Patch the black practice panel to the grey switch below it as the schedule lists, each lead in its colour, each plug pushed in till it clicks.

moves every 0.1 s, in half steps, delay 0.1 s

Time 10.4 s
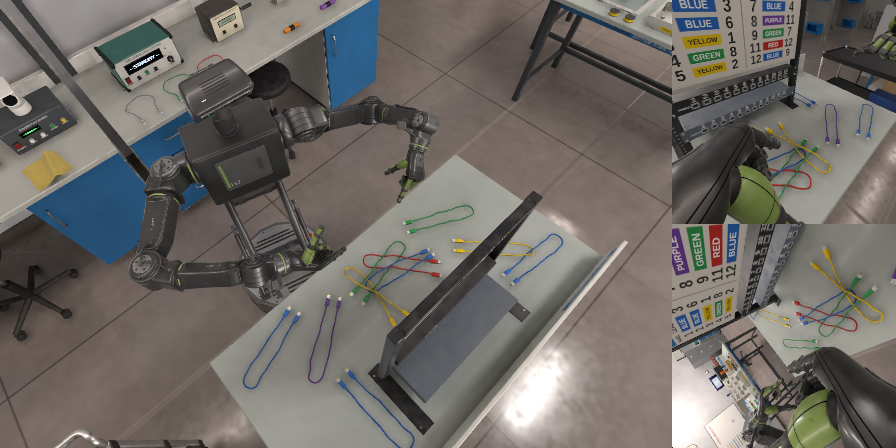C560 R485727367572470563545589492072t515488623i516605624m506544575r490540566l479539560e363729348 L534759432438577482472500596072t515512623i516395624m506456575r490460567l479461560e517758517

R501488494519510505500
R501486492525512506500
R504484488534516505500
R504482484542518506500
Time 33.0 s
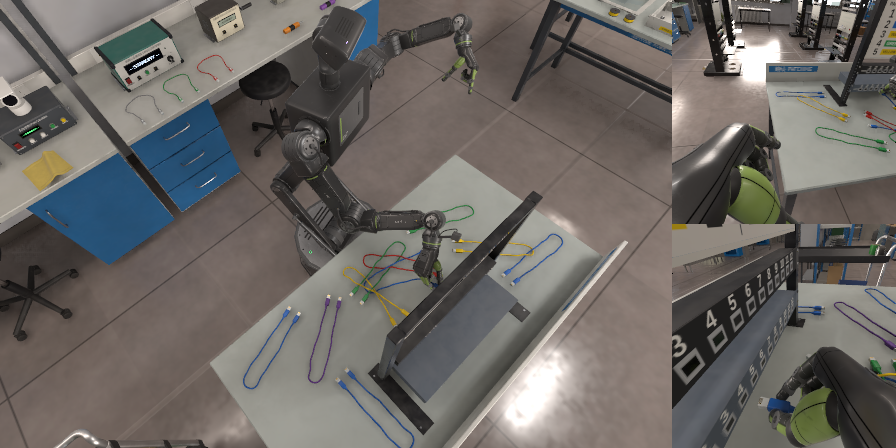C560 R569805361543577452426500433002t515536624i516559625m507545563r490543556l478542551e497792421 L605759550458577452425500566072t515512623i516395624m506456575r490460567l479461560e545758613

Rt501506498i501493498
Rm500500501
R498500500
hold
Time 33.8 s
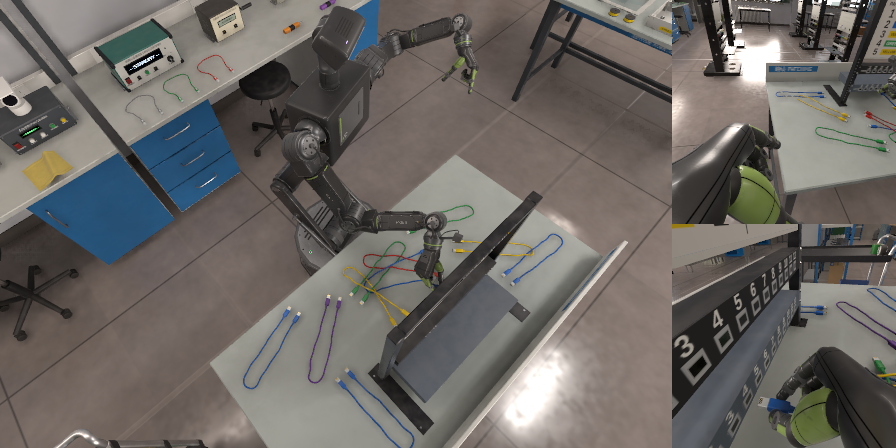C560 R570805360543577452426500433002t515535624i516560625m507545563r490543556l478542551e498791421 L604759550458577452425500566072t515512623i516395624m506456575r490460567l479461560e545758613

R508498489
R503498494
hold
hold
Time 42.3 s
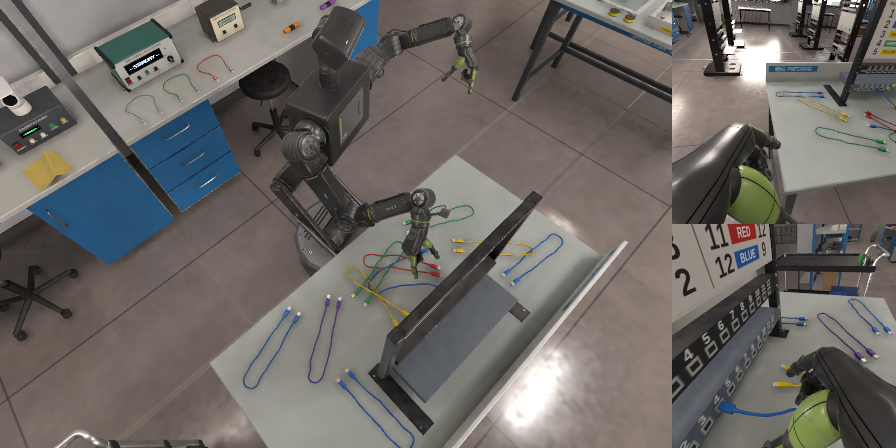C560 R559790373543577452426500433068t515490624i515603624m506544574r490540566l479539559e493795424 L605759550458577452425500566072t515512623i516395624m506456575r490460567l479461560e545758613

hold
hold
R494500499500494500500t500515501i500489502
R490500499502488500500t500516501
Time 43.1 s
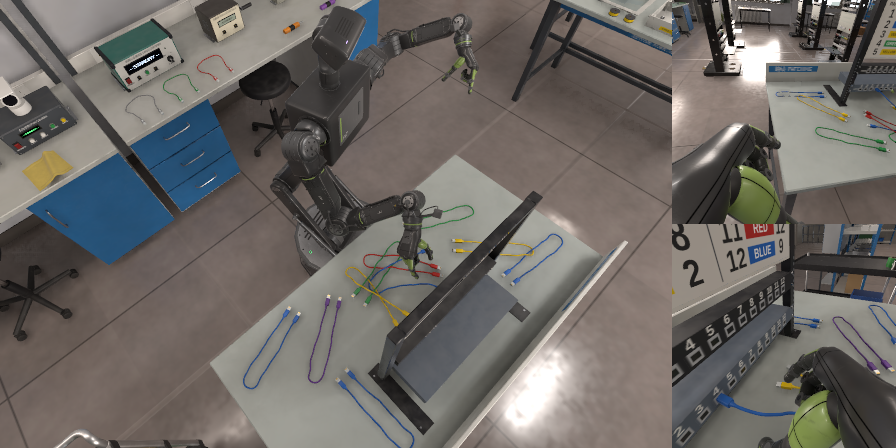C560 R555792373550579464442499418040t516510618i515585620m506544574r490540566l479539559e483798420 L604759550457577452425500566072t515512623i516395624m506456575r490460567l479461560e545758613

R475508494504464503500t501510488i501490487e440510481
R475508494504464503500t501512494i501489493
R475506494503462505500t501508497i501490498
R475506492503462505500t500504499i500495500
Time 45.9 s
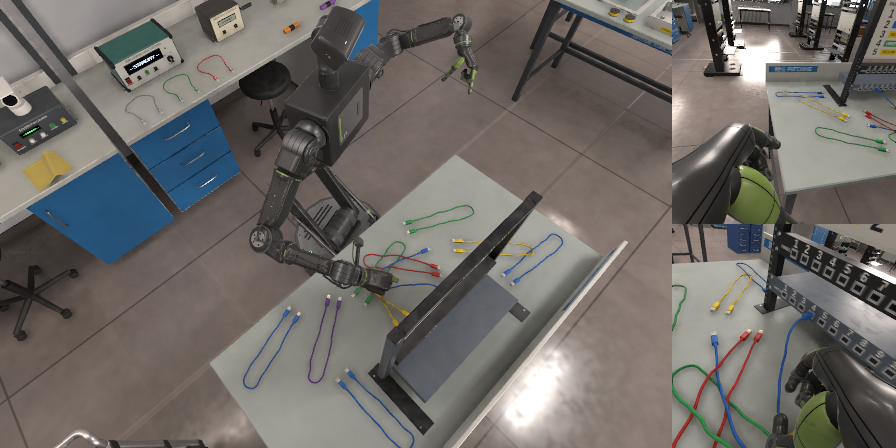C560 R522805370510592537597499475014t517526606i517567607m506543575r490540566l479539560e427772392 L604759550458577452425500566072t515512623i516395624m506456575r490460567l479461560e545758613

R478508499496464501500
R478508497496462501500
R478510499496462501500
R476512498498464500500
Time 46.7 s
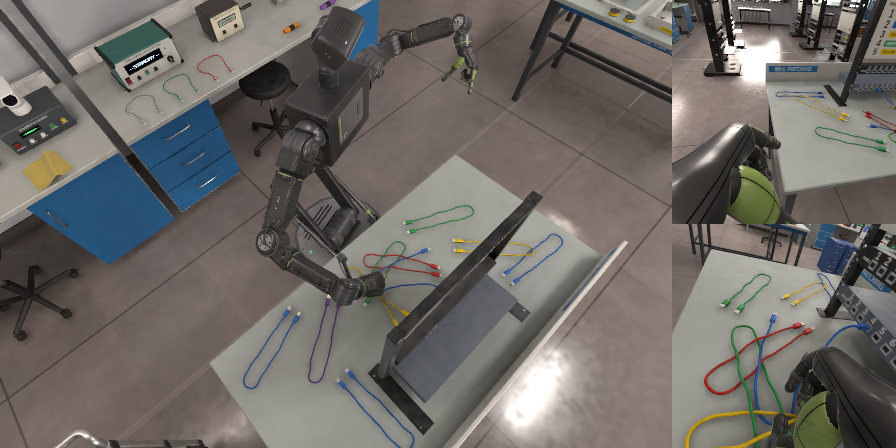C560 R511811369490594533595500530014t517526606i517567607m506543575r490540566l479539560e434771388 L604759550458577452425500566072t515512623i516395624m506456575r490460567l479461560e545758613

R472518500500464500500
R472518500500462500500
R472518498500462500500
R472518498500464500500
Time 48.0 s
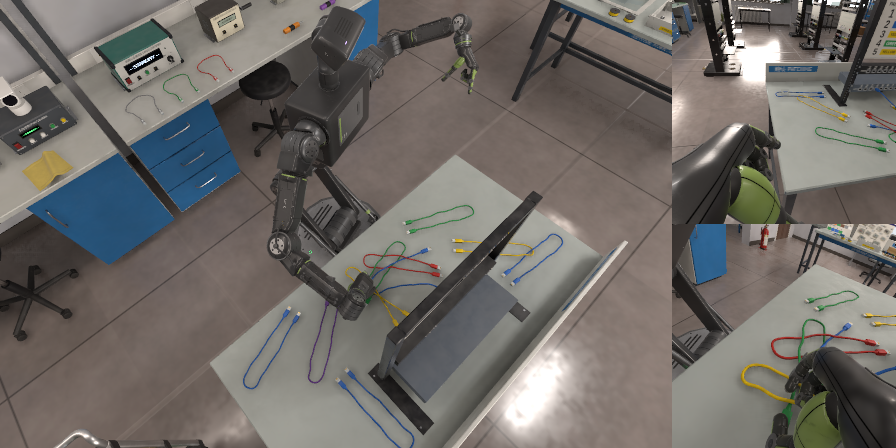C560 R499819368474594523566500575014t517526606i517567607m506543575r490540566l479539560e443771385 L604759550458577452425500566072t515512623i516395624m506456575r490460567l479461560e545758613

hold
R500498502
R502498502
hold
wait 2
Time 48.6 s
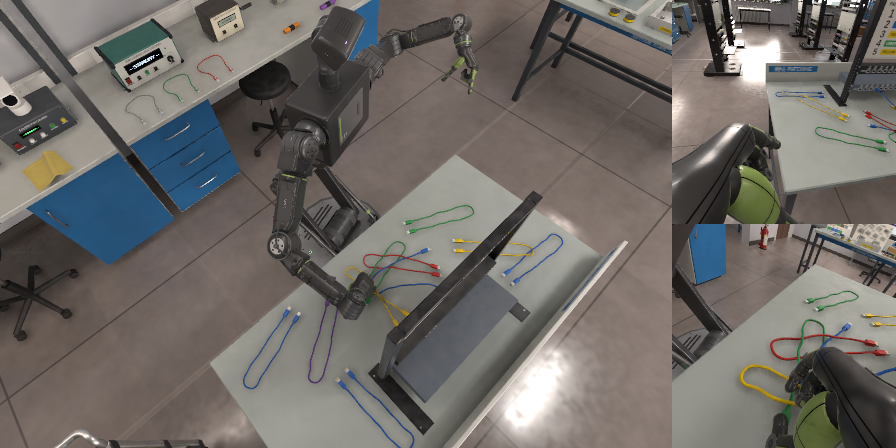C560 R499819368474594522566500575014t517526606i517567607m506543575r490540566l479539560e443771385 L604759550458577452425500566072t515512623i516395624m506456575r490460567l479461560e545758613

R494506511500498500500t500501500i500499500
R490512525500496500500t501504499i501496499m500500498r500500499l500500499
R486520540500494500500t500501500i500499500m500500499r500500501l501500500
R487526549500492500500t501505499i501496499m500500498r500500499l500500499
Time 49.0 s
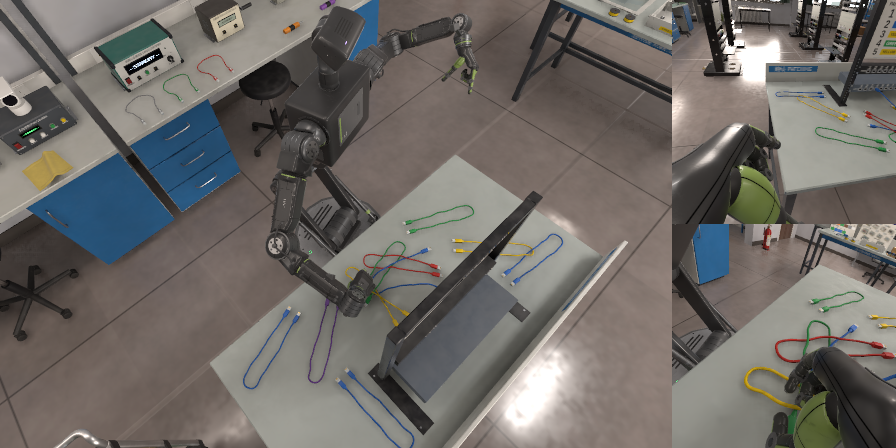C560 R498822373474594522564500577011t517529606i518565607m506543573r490540565l479539559e440772387 L604759550458577452425500566072t515512623i516395624m506456575r490460567l479461560e545758613

R487530545502494500500t500499500i500499500m500500501r500500501l501500500
R491528533502496498500t500503499i500496499m500500499r500500498l500500499
R493526517t500499500i500500501m500500501r500500501l500500501
R497524506t500503499i500496499m500500499r500500499l500500499
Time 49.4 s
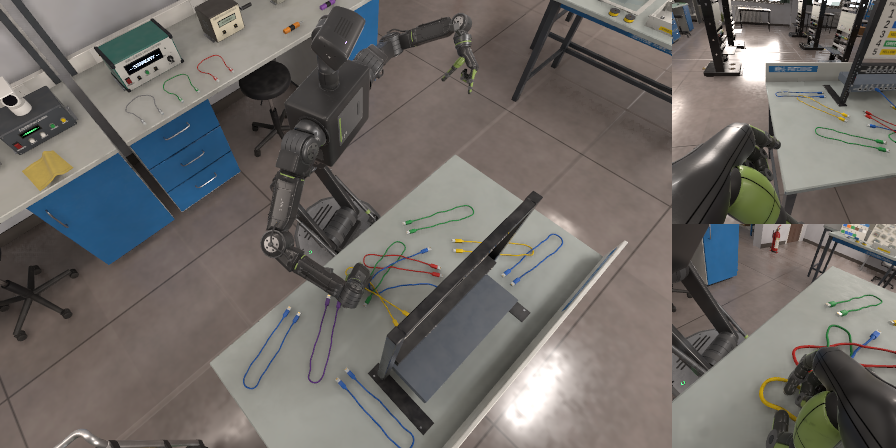C560 R496828380473594521561499579008t517530605i518563607m506543573r490540565l479539559e436774389 L604759550458577452425500566072t515512623i516395624m506456575r490460567l479461560e545758613

R498518500t500500501i500499500m500500501r500500501l500500501
R500512500t500504499i500496498m500500499r500501499l500500499
R500506500t500500501i500502501m500500501r500500501l500500501
hold
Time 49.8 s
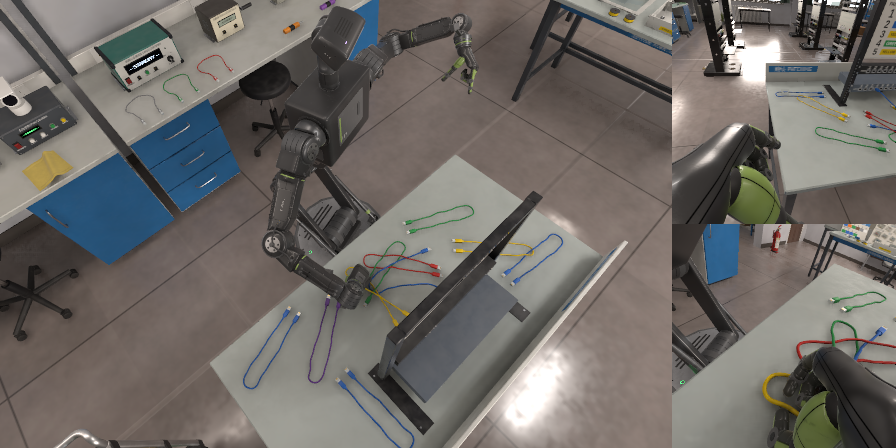C560 R496832380473594522561499579004t518533605i518561606m507543573r490540565l478539559e437776390 L604759550458577452425500566072t515512623i516395624m506456575r490460567l479461560e545758613

Rt500498501
hold
Rl501500500
R498502500
R498504500
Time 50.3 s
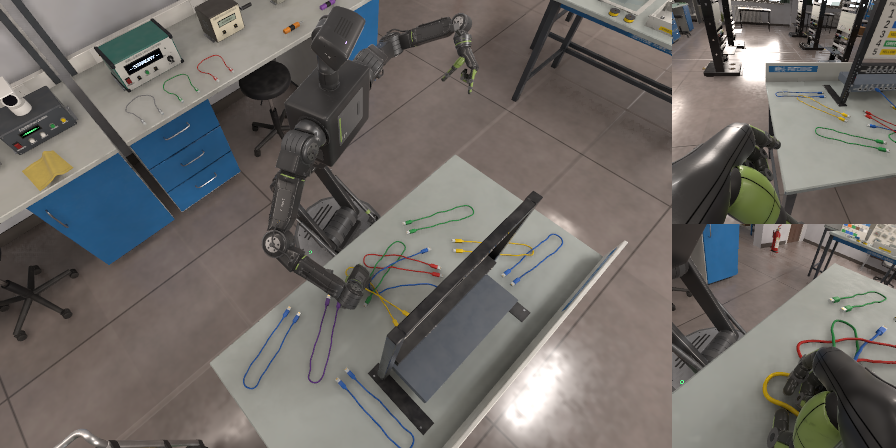C560 R496832380473594521561499579007t517531606i518563608m507543574r490540566l479539560e437776390 L604759550458577452425500566072t515512623i516395624m506456575r490460567l479461560e545758613

hold
hold
hold
R500502500t500505500i500495500
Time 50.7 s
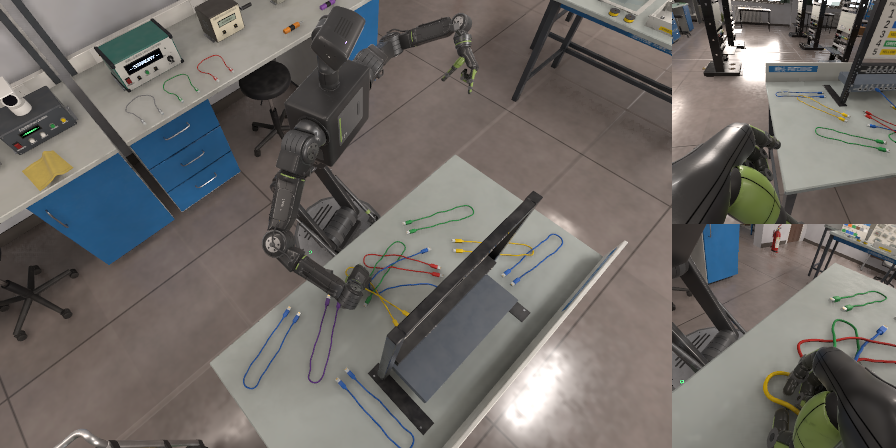C560 R496832380473594521561499579007t518531606i518563608m507543574r490540566l479539560e437776390 L604759550458577452425500566072t515512623i516395624m506456575r490460567l479461560e545758613

hold
hold
Ri501495500
hold
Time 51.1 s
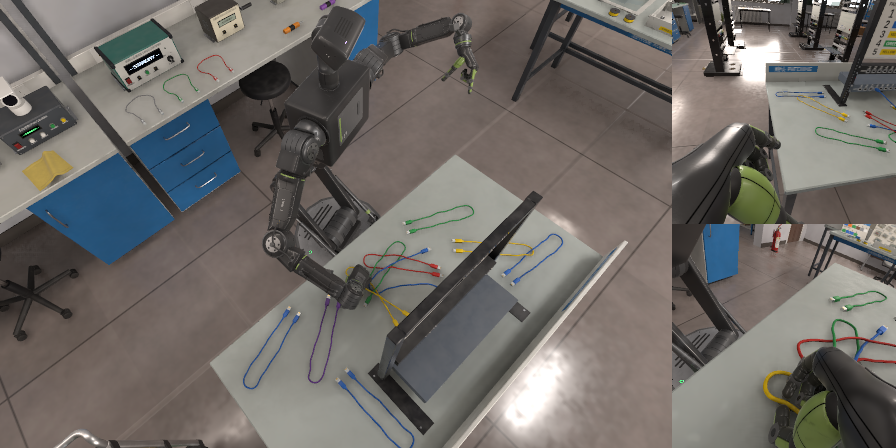C560 R496832380473594521561499579000t518536606i518558608m507543574r490540566l479539560e437776390 L604759550458577452425500566072t515512623i516395624m506456575r490460567l479461560e545758613

Rt500501501i501496501
Rt499502500i500496500
Ri500495500
Rt499503500i500495499
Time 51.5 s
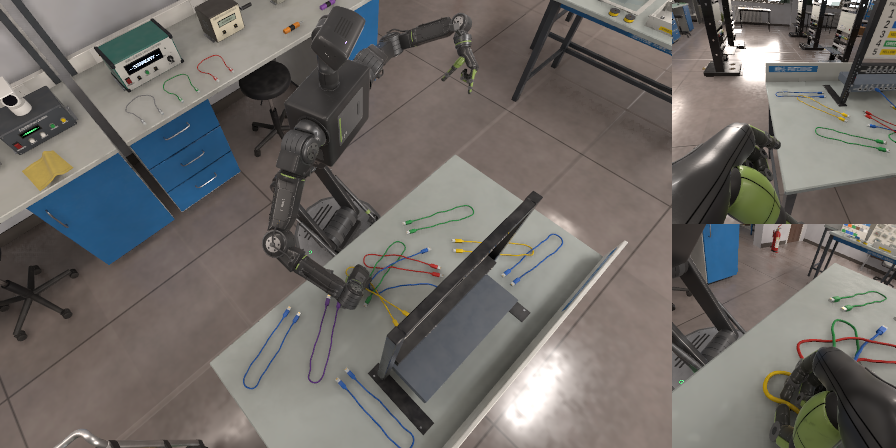C560 R496832380474594521561499579000t518536606i519554608m507543574r490540566l479539560e437776390 L604759550458577452425500566072t515512623i516395624m506456575r490460567l479461560e545758613

Rt500504500i501495499
Rt500501500i500498499
Rt500503498i501496497m500500499r500500499l500500499
Rt500506497i501493496m500500497r500500497l500500497
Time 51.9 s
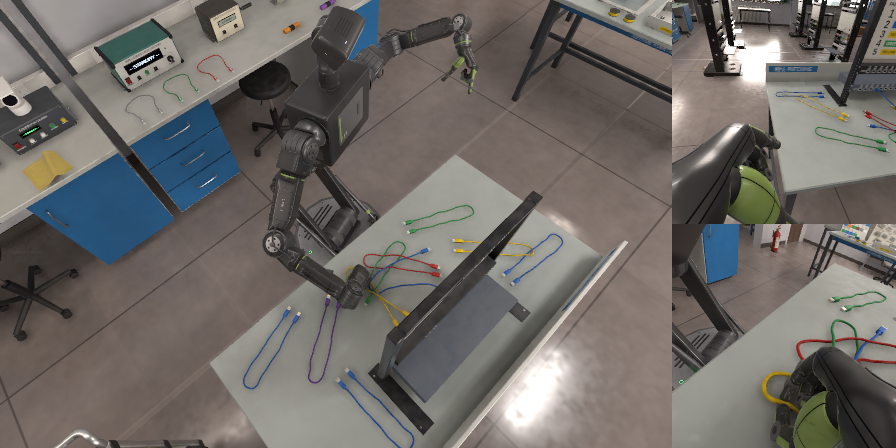C560 R496832380474594521561499579000t518537606i519553608m507543574r490540566l479539559e437776390 L604759550458577452425500566072t515512623i516395624m506456575r490460567l479461560e545758613

Rt501507497
Rm500500497r500500497
Rm500500497r500500497l501501497
Rm500500497
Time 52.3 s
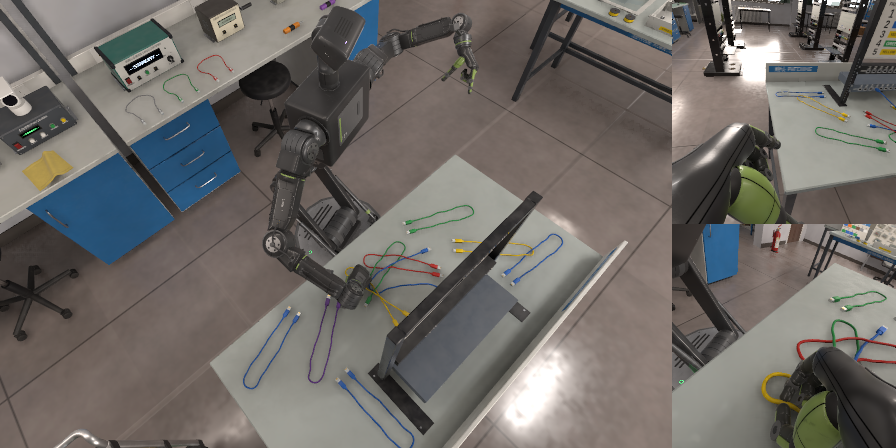C560 R496832380474594521561499579000t518537606i519553608m507543570r490540562l479539556e437776390 L604759550458577452425500566072t515512623i516395624m506456575r490460567l479461560e545758613

Rm500500497r500500497
Rm500500497r500500497l500500498
Rm500500497l500500498
Rm500500497r500501497l500500498
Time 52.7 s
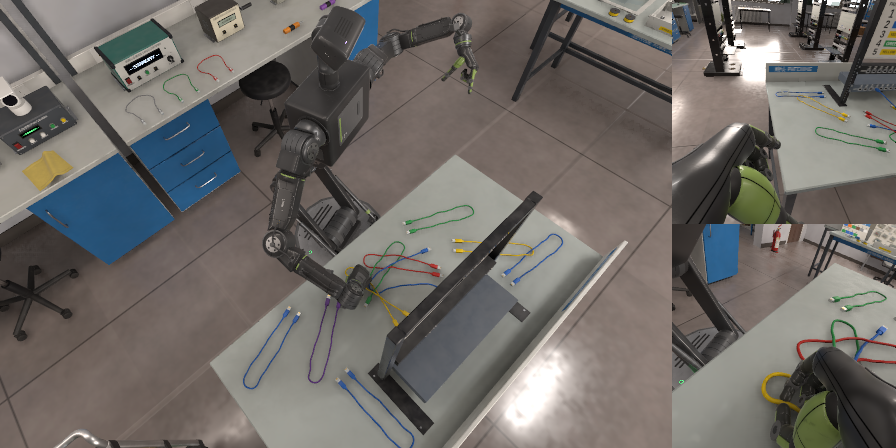C560 R496832380474594521561499579000t518537606i519553608m507544566r490540559l479540553e437776390 L604759550458577452425500566072t515512623i516395624m506456575r490460567l479461560e545758613

Rm500500497l500501498
Rm500501498
R498496500r499501499
R498490500m500501499l500501499
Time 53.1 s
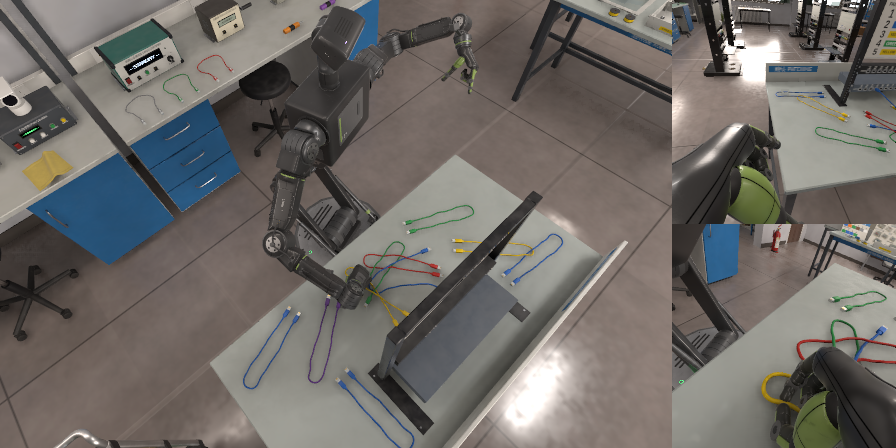C560 R496832380473594521561499579000t518537606i519553608m507544563r490541557l479541551e437776390 L604759550458577452425500566072t515512623i516395624m506456575r490460567l479461560e545758613

R498480500t500506497r499502499
R498472500500500502500t500504498i501496497
R500470500495502503500t500503499i501496498m500500502r500501501l500500501
R502472500491504507500m500500503r500500502l501499502
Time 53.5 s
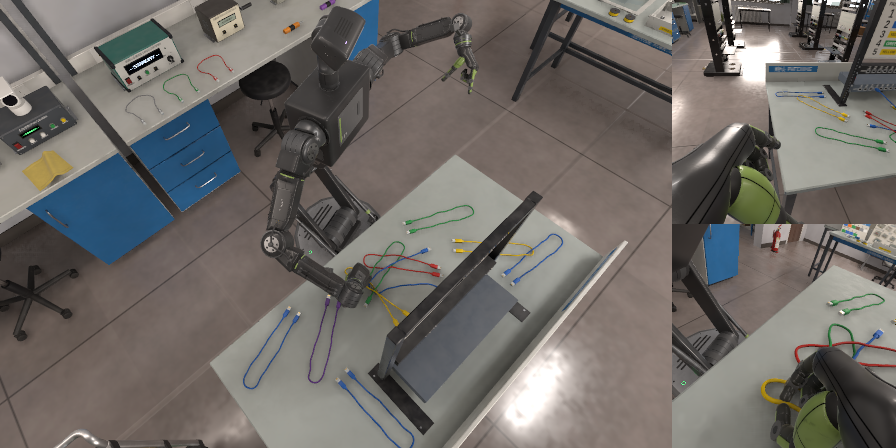C560 R496827380472594520562501579000t518537606i519553608m507545563r490542556l478542551e436774389 L604759550458577452425500566072t515512623i516395624m506456575r490460567l479461560e545758613

R503480505482508509500
R505488505476510515500m500499502r500499502l501499502
R505492505473512516500
R507492507473514518500
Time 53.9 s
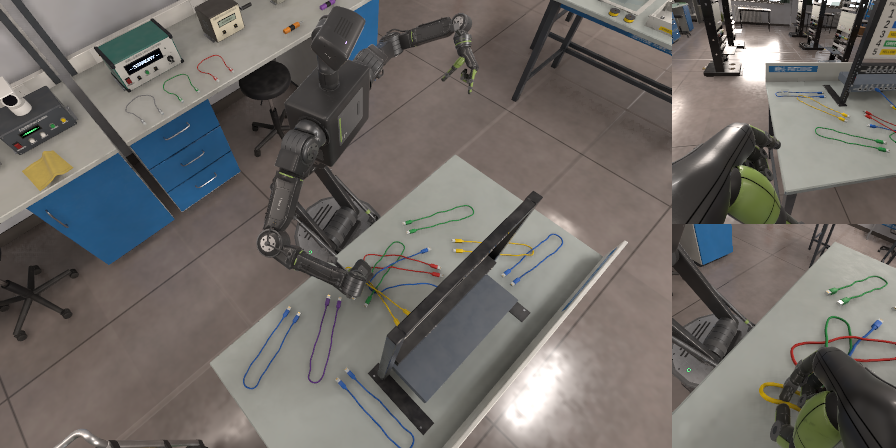C560 R497824381464593508566520572000t518537607i519553609m507544566r490541559l479541553e434771388 L604759550458577452425500566072t515512623i516395624m506456575r490460567l479461560e545758613

R505494507471514518500
R505494505471512518500
R507494505471512518500
R507494507471512518500m500500501
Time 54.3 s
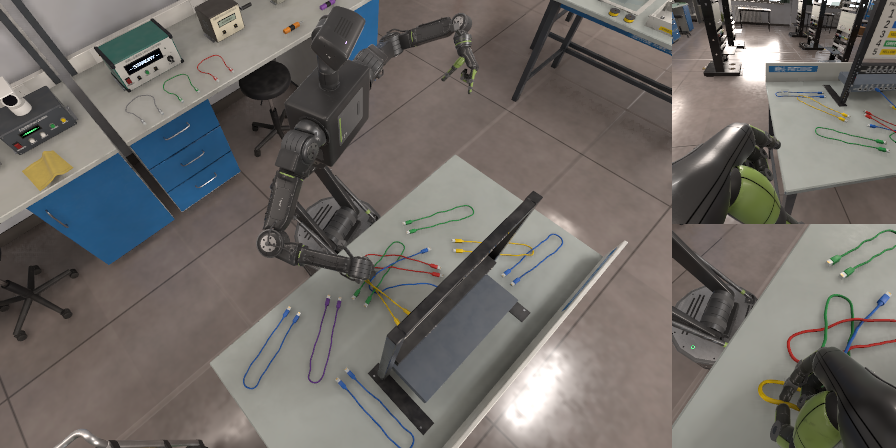C560 R498823382451587493568543559000t518537607i519553609m507544566r490541559l479540554e435770387 L604759550458577452425500566072t515512623i516395624m506456575r490460567l479461560e545758613

R507494507471514520500
R509494507473514520500
R511494508475512520500
R511494510475512520500e541506494
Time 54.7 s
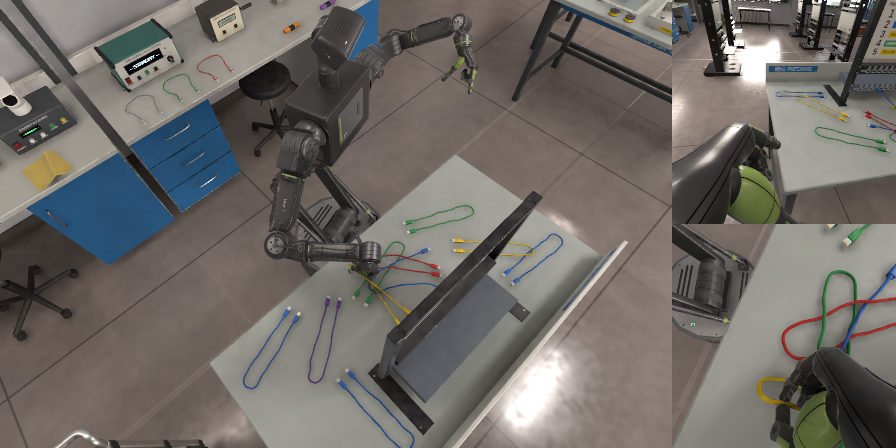C560 R499821383437576482565564541000t518537607i519553609m507544567r490541559l479540554e441772386 L604759550458577452425500566072t515512623i516395624m506456575r490460567l479461560e545758613

R512494512474514522500e546500491
R512494512474514522500e550498489
R512494512474514522500e554500492
R512494512476514523500e555498494
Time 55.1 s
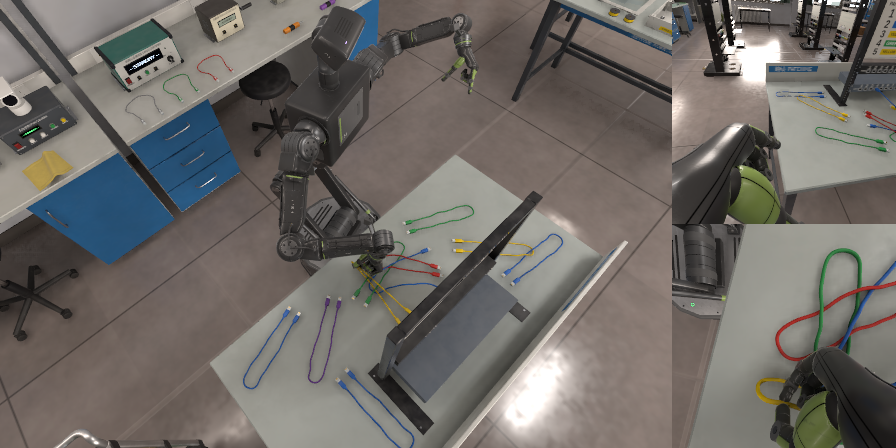C560 R501820385423559476556580521000t518537607i519553609m507544567r490541559l479540554e452772384 L604759550458577452425500566072t515512623i516395624m506456575r490460567l479461560e545758613

R512494512476514523500e557492495
R514496512476514523500e563476487
R516498515476514523500e569462482
R520502517476514523500e579456486
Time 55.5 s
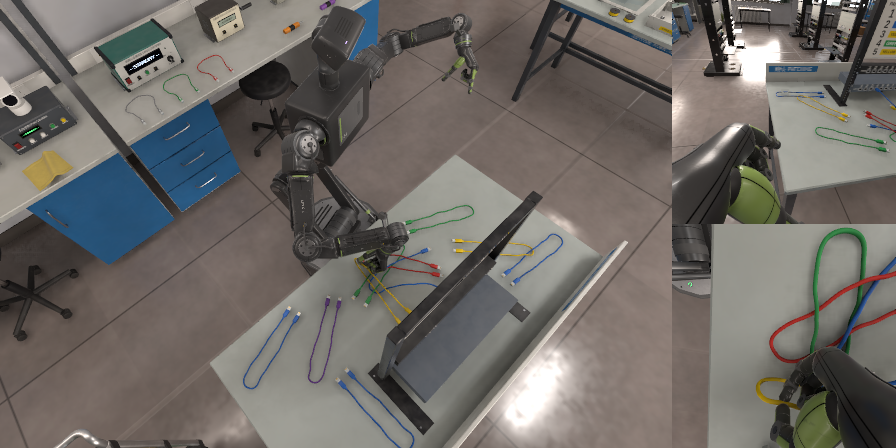C560 R505818388412540476542591500000t518537607i519553609m507544567r490541559l479540554e465767382 L604759550458577452425500566072t515512623i516395624m506456575r490460567l479461560e545758613

R525508524476514523500e589462497
R530512529478516523500t500504498e594472510
R528516527481514519500e582488520
R523520522486510514500e563498524
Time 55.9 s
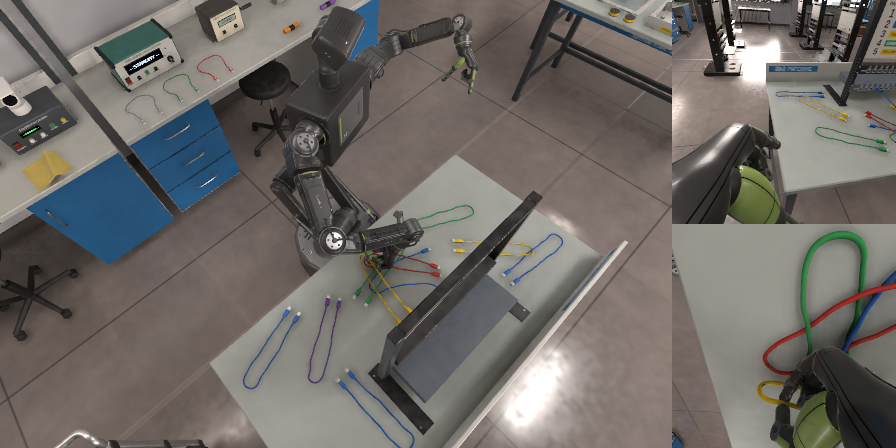C560 R511820394404521482524595481000t518537607i519553608m507544567r490541559l479540554e484762383 L605759550457577452425500566072t515512623i516395624m506456575r490460567l479461560e545758613

R512518514493506507500e540500518
R505516507e521500509
Rt500506498i501496497m500501499
Rt500508497m500501498r500501499l500501499
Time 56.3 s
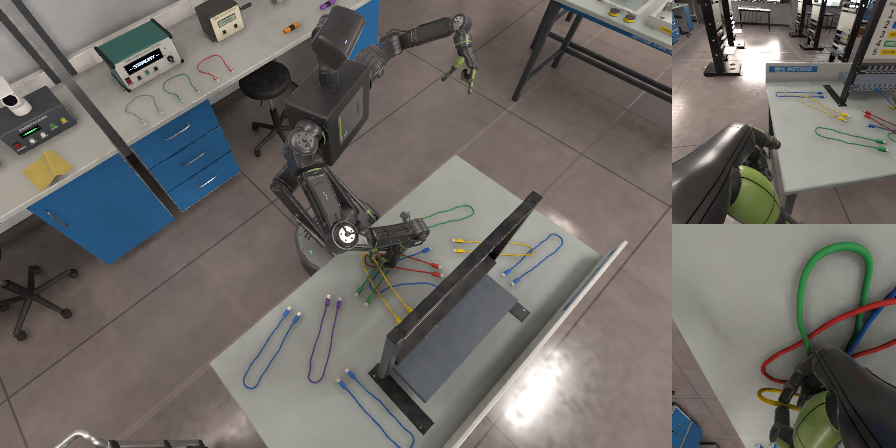C560 R512822395403518484521595476000t518535607i519550609m507544567r490541559l479540554e489761385 L604759550458577452425500566072t515512623i516395624m506456575r490460567l479461560e545758613

Rt500509497i501496496r500501498l500501498
Rt500510496i501495495m500500497
Rt501511496r500501498
R502510502503498505500
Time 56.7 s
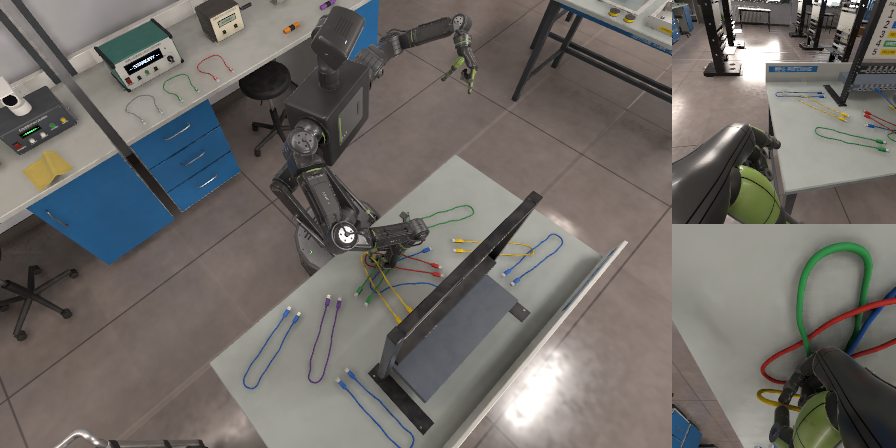C560 R512822395403518484521595476000t518535607i519550609m507545564r490542557l478541552e489761385 L604759550458577452425500566072t515512623i516395624m506456575r490460567l479461560e545758613

Rt500506497i500500497m499500502r500500501l500500501
Rt500498499i499510499m499499507l501499504
Rt500492500i498518500m500499506r500498505l501498507
Rt500491501i498519499m500500508r500499504
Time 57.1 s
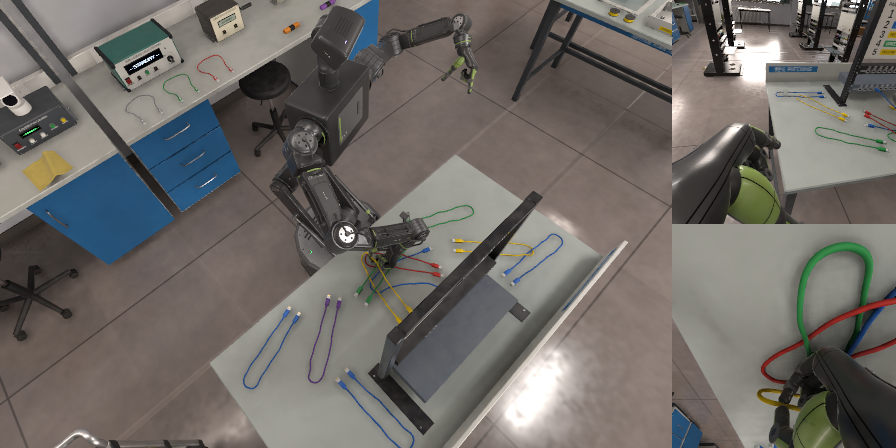C560 R512822395403518484521595476000t518533606i519551607m506543569r490542559l479540555e489761385 L604759550458577452425500566072t515512623i516395624m506456575r490460567l479461560e545758613

Rt499491502i497522500m500500505
Rt499497499i497524501m500500504r500500502l500500502
R506518501i497526502m500500503r500500502
Rt500502499i496527502r500500502
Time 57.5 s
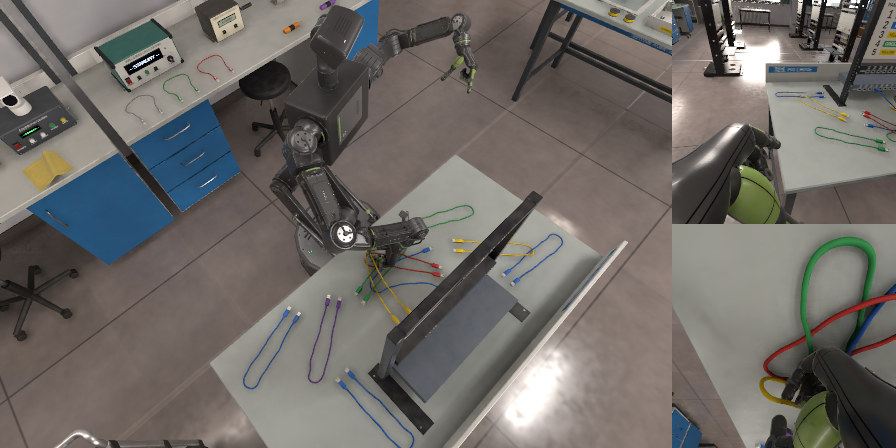C560 R511821395403518484522595476009t517525606i519555604m507543574r490541563l479539559e488760384 L604759551458577452425500566072t515512623i516395624m506456575r490460567l479461560e545758613

Rt500501500i496529502r500500502
Ri496528502m500500499
Ri496528502m500500499
Rr500499501
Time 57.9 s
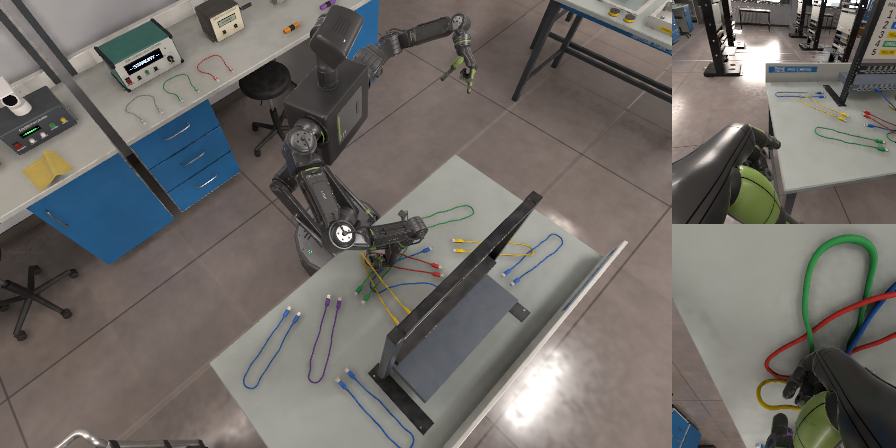C560 R511820396403519484522595476010t517526606i519558605m507543574r490541565l479539560e488760384 L604759551458577452425500566072t515512623i516395624m506456575r490460567l479461560e545757613

Ri496528502
Rr500499501
Ri496528502
hold
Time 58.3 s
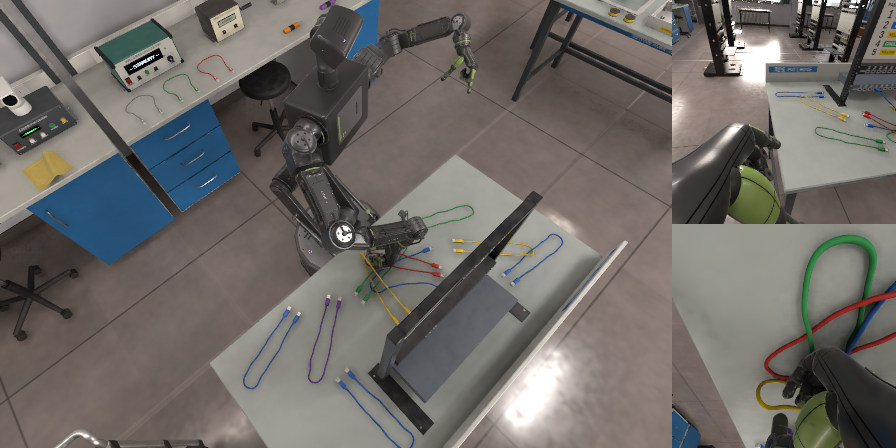C560 R511820396403519484522595476010t517526606i519558606m507543574r490540566l479539560e488760384 L604759551458577452425500566072t515512623i516395624m506456575r490460567l479461560e545757613

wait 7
Ri497528502
hold
hold
Ri497527501
hold
hold
hold
Ri497526500
hold
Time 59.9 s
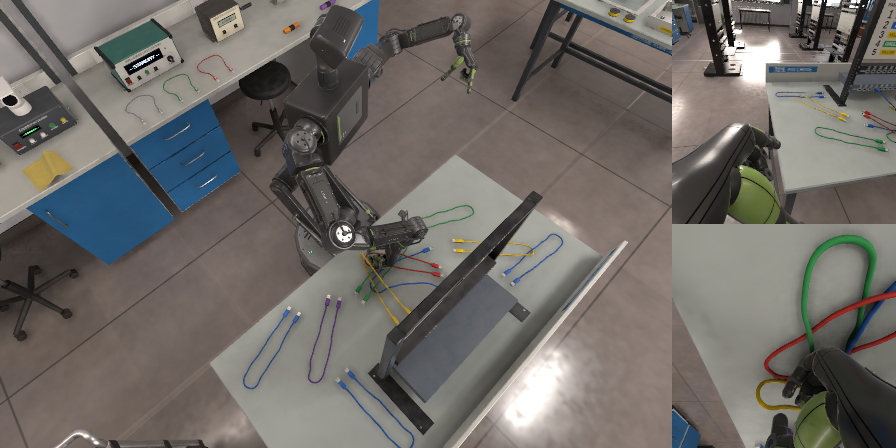C560 R511820396403519484522595476010t517526606i518559606m507543574r490540566l479539560e488760384 L604759551458577452425500566072t515512623i516395624m506456575r490460567l479461560e545757613

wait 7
Ri497527501
hold
hold
hold
hold
hold
hold
Ri497527502
hold
hold
hold
hold
hold
R516518500
R524510502503500507500i498526500e530498515
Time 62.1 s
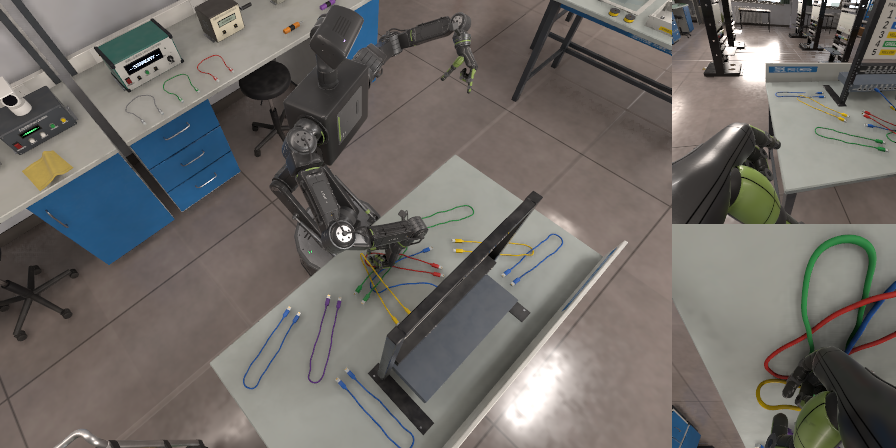C560 R512820396403519484523595476012t517526606i518562607m507543574r490540566l479539560e488760384 L604759550458577452425500566072t515512623i516395624m506456575r490460567l479461560e545757613

R532498501505500505500e537484512
R534488501508500501500e535476507
R524484502515500494500e517472496
R508480501522500487500i500505500e491464482
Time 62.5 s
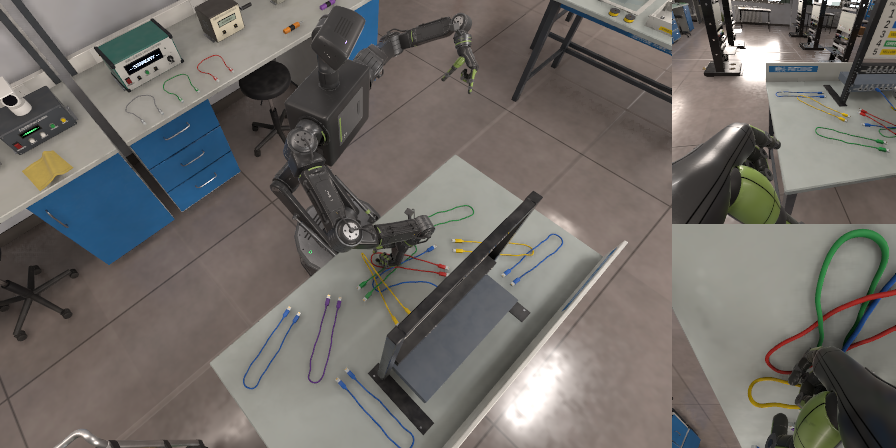C560 R518817396404523485525595482022t517526606i516584607m507543574r490540566l479539560e493754384 L605759550458577452425500566072t515512623i516395624m506456575r490460567l479461560e545758613

R494480501525502482500i500498500e470462473
R488482502528502478500i500490501e452470470
R486484502528502474500i501486500
R490484499528502474500i501487500
